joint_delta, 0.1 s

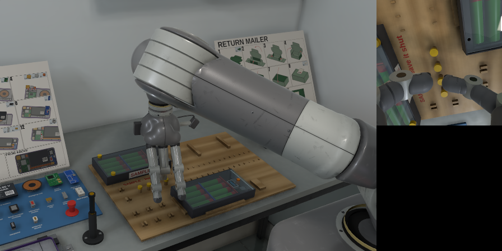R joints -59 66 -67 99 45 79 141, 601 140 56, -3 0 -100, -97 23 3, 10, tips 0 -20 157, 30 121 161, 0 13 158, -30 124 158. Torso joints 756. Camera -261 594 720, 75 -47 -47, -49 -87 7

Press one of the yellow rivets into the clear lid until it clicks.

R507514513499520488497502t500500501i500504497m500504502r500502499
